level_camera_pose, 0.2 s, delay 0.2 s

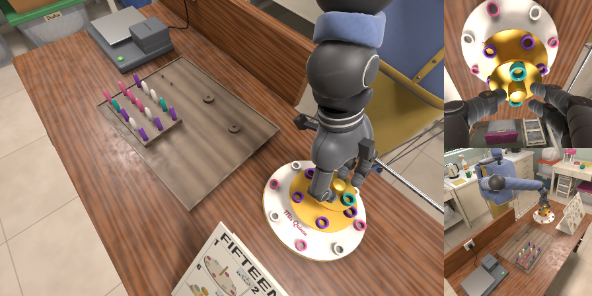R 237 425 161, 35 91 -23, 76 -13 64, 35, tips 0 -29 176, 15 28 178, -15 28 178. Camera 594, 0 86 50, 100 0 0
R559606290535591477576487564035t500500500i500500500m500500500

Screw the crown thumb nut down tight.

R559606290536591477576487564027t500504500i500496500m500496500
